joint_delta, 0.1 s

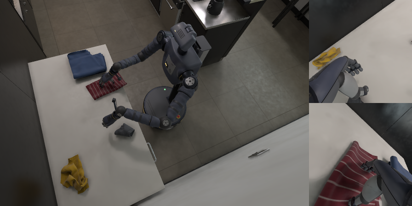R joints 25 17 -21 98 13 -78 20, 592 -176 795, 2 1 -100, 100 7 2, 96, tips 16 -7 124, 21 104 124, 4 105 125, -12 106 121, -28 104 102. L joints 68 34 -66 77 53 -68 43, 677 186 884, -8 -11 -99, -100 -1 8, 44, tips 15 -17 124, 21 -77 125, 4 -76 125, -13 -77 122, -28 -79 109. Torso joints 659. Base. Camera 682 687 2252, -26 -34 -90, -91 39 11

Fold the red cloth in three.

R492492508506462481543500t501500499i500500500m500499501r500500500l500500500 L500499500499500500500501t500500500i500500500m500501500r500500500l500501500
